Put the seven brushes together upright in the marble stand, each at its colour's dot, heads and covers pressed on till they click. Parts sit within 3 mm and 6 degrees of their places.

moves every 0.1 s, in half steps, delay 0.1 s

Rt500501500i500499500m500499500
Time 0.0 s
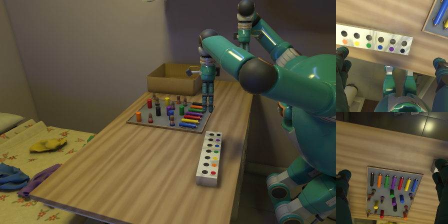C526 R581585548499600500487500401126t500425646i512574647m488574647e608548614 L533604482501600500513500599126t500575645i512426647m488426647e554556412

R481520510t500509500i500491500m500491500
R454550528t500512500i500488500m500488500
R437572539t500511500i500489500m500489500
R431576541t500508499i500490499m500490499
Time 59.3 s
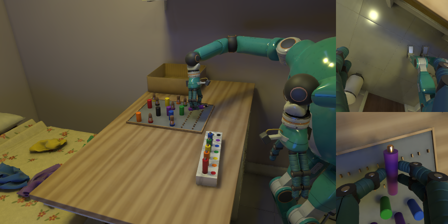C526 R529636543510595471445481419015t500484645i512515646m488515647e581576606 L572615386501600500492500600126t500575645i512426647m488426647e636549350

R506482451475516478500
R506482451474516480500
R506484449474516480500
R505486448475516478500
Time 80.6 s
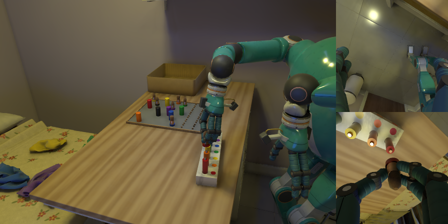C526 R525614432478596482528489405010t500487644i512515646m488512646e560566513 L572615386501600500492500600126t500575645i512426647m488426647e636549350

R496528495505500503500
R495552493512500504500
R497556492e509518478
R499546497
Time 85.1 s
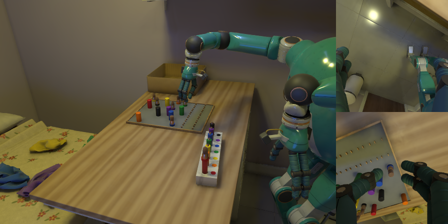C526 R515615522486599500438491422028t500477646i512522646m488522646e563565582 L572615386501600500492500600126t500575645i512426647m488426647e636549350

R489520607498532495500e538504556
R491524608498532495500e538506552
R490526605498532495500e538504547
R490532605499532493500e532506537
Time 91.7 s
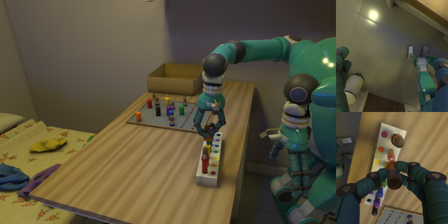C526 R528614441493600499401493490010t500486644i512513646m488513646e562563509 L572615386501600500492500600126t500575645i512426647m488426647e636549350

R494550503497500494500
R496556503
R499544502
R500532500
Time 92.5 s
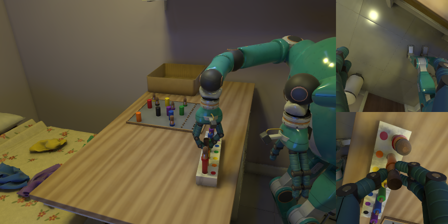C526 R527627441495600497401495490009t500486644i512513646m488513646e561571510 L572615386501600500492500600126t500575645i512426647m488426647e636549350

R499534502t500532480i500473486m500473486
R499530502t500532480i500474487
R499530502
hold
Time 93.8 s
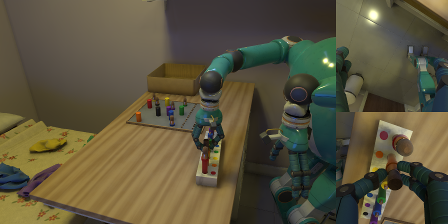C526 R527628441495600497401495490016t500483644i512516646m488516646e560572511 L572615386501600500492500600126t500575645i512426647m488426647e636550350

Rt500496501i500504500m500504500
R500494500t500498501i500502500m500502500
R500460500i500501500m500501500
R499424502
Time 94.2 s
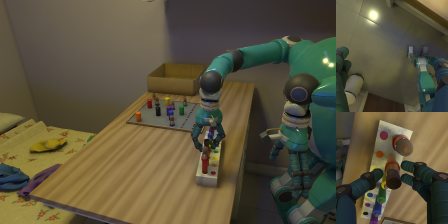C526 R527628441495600497401495490027t500477645i512522646m488522646e561572511 L572615386501600500492500600126t500575645i512426647m488426647e636549350

R496414512503498499500e504446500
R490426528504496500500
R480462560506496501500
R473498585508494502500
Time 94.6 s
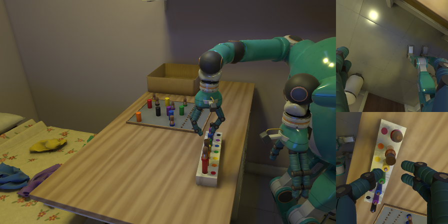C526 R526611444495600499401495489028t500477645i512522646m488522646e561562512 L572615386501600500492500600126t500575645i512426647m488426647e636549350

R467516600510492503500
R466518599510490503500e479504579
R467518600511490501500e485502576
R468518599511492501500e490504571
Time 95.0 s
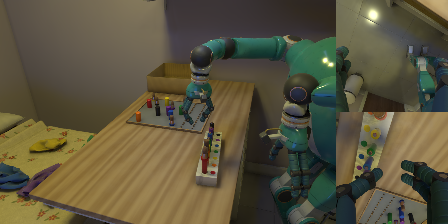C526 R518613467492600506402493482028t500477645i512522646m488522646e554563533 L572615386501600500492500600126t500575645i512426647m488426647e636549350

R467516600510492503500
R467518600511492501500
R467516600512492502500
R468518599512492504500
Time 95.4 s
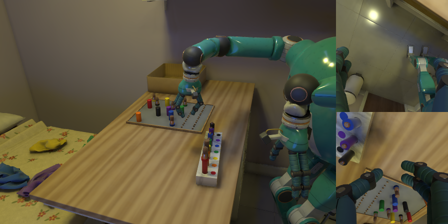C526 R512616487490599512403493476028t500477645i512522646m488522646e554564544 L572615386501600500492500600126t500575645i512426647m488426647e636549350

R467518598510492503500
R467518600510492503500e507498560
R467516600510492503500
R468516599510490503500
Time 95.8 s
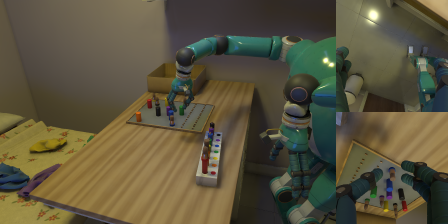C526 R505620509487597519405493469028t500477645i512522646m488522646e555565559 L572615386501600500492500600126t500575645i512426647m488426647e636549350

R467516600510490503500
R467518600512492504500
R468518599512492504500
R468516599510492503500e516498542
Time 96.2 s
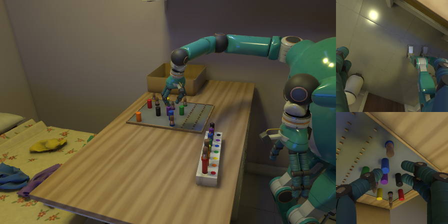C526 R497623531483595526408494462028t500477645i512522646m488522646e558566571 L572615386501600500492500600126t500575645i512426647m488426647e636549350

R468516599510492503500
R467516600510492503500
R469518601510492503500
R467516600512492504500
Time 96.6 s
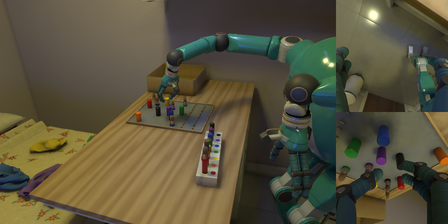C526 R490627553479593532410495456028t500477645i512522646m488522646e561567579 L572615386501600500492500600126t500575645i512426647m488426647e636549350

R468518599512492504500
R467518600510492503500e515506524
R467518600510490503500e511502517
R468516599511490506500e509508516
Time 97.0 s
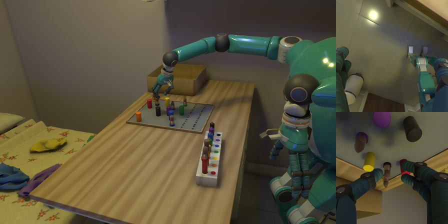C526 R483631575475589538413497450028t500477645i512522646m488522646e564569585 L572615386501600500492500600126t500575645i512426647m488426647e636549350

R470516600511492506500
R470520600510492503500
R467516600510492503500
R470516591510492503500
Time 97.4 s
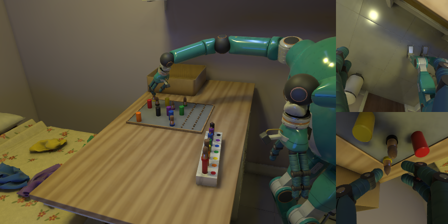C526 R476634597470585543417499445028t500477645i512522646m488522646e565572587 L572615386501600500492500600126t500575645i512426647m488426647e636549350

R482510556
hold
hold
hold
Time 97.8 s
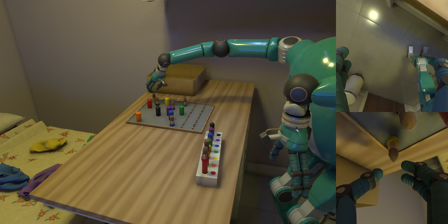C526 R472636610468583545419500442028t500477645i512522646m488522646e564576585 L572615386501600500492500600126t500575645i512426647m488426647e636549350

R497512501
R494528499t500505499i500497499m500497499
R496544498t500501500i500498500m500498500
R498550499502498501500t500506498i500495499m500495499
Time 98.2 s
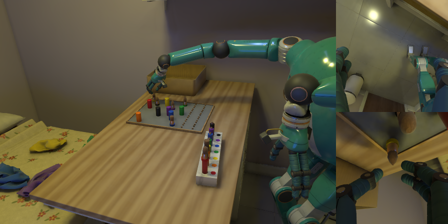C526 R471639610468583545419500442027t500478645i512522646m488522646e563577584 L572615386501600500492500600126t500575645i512426647m488426647e636549350

R499544502t500499501i500500501m500500501
R500534500500500500500
R500518500
R500506500
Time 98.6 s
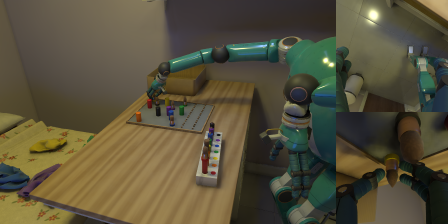C526 R471648610467583545419500441023t500480645i512520646m488520646e563583582 L572615386501600500492500600126t500575645i512426647m488426647e636549350

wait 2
R500502500t500505500i500496500m500495500
Ri500495500
Rt500506500i500495500m500494500
R500494500t500506500i500495500m500494500
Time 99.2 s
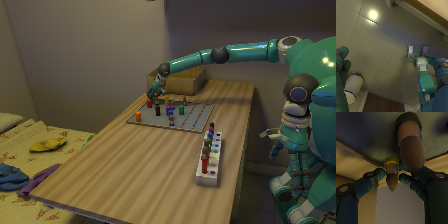C526 R471649610467583545419500441018t500482646i512518647m488517647e562584581 L572615386501600500492500600126t500575645i512426647m488426647e636549350

R501462498t500501500i500499500m500494500
R503428490500496500500t500514494i500489496m500489496e511450531
R512426464498486499500t500526486i500480491m500480490e523436546
R526444434496476498500t500532481i500476488m500476487e533444553
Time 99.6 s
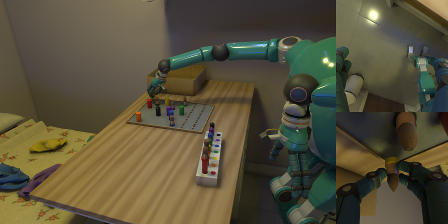C526 R471641609466583545420500440013t500484646i512515647m488514648e564578584 L572615386501600500492500600126t500575645i512426647m488426647e636549350

R533460416496468498500t500530482
R536468406497466496500t500531481i500474487m500473486
R536474401497464496500t500531481i500472486m500472485
R535472399496462498500t500532480m500471484
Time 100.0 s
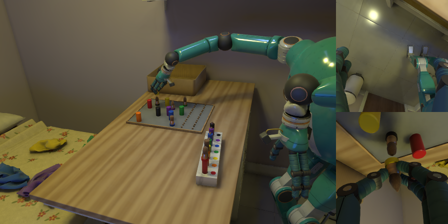C526 R478632591459584535435500424010t500487644i512514646m488514647e571568595 L572615386501600500492500600126t500575645i512426647m488426647e636549350

R537474400495462497500
R535474399496462495500
R535476399497462496500e505480503
R535478399496464498500e501482498
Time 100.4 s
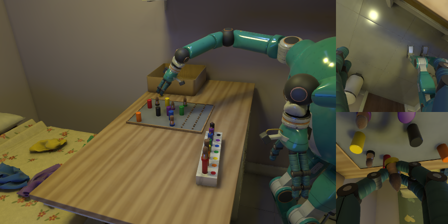C526 R487625566452586519462499407010t500487644i512514646m488514647e574563599 L572615386501600500492500600126t500575645i512426647m488426647e636549350

R537482400495464497500e497486494
R536484397496462495500
R537488400497462496500
R536486397496462498500
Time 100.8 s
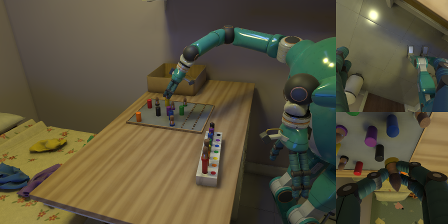C526 R495621544451587503489497401010t500487644i512514646m488514647e573561597 L572615386501600500492500600126t500575645i512426647m488426647e636549350

R536484397495464497500
R535486399496464495500
R535486399497462496500e477494467
R536486397496462498500e477490466
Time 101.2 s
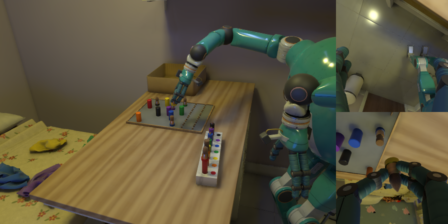C526 R502618524453588489513495401010t500487644i512514646m488514647e570561593 L572615386501600500492500600126t500575645i512426647m488426647e636549350

R536486397496464498500
R536488397495464497500
R535494399496464495500
R536496397497462496500
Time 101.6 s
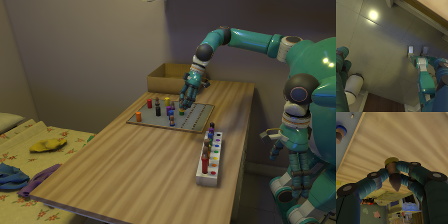C526 R511616501459588475540492409010t500487644i512514646m488514647e564560584 L572615386501600500492500600126t500575645i512426647m488426647e636549350

R536496397496462498500
R536498397496462498500e475504440
R536498397496464498500e476504433
R536500397495464497500t500531481i500472485m500470483e478510430
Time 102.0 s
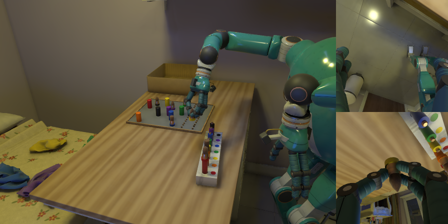C526 R520615475472588462567489426010t500487644i512514646m488514647e557562567 L572615386501600500492500600126t500575645i512426647m488426647e636550350

R535498394495462497500e481512424
R534498401496464498500
R523500435498476499500
R508500480
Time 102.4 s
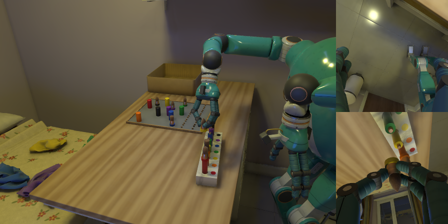C526 R527614455483587454582486445010t500487644i512514646m488514647e554564555 L572615386501600500492500600126t500575645i512426647m488426647e636550350

hold
R499500502
hold
R500504500
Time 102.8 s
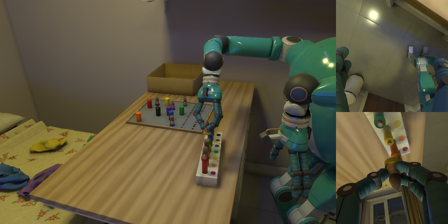C526 R528614453485587453584486448010t500487644i512514646m488514647e554565552 L572615386501600500492500600126t500575645i512426647m488426647e636550350

R504524502496500503500
R507546504495500506500
R507552504495500506500
R504546502
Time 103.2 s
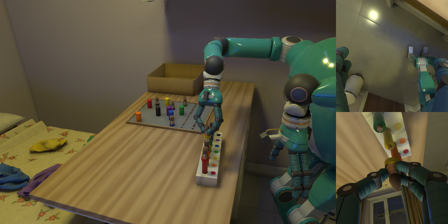C526 R529619453483586451584487448010t500487644i512514646m488514647e554568554 L572615386501600500492500600126t500575645i512426647m488426647e636550350

R500534500
R500524500
R500520500
R500528500
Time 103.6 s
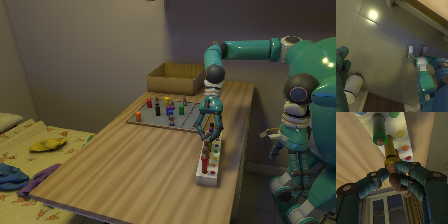C526 R529626453482585450585487448010t500487644i512514646m488514647e554572555 L572615386501600500492500600126t500575645i512426647m488426647e636550350

R499536502
R499540502t500533479m500471485
R498540504
hold
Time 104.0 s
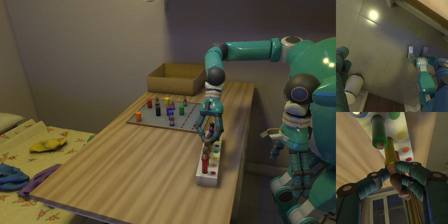C526 R530628453482584449585487449010t500488644i512515646m488515647e554574555 L572615386501600500492500600126t500575645i512426647m488426647e636550350

R498532504505502498500i500471486
hold
hold
R498524504t500526485i500476490m500475489e500500496
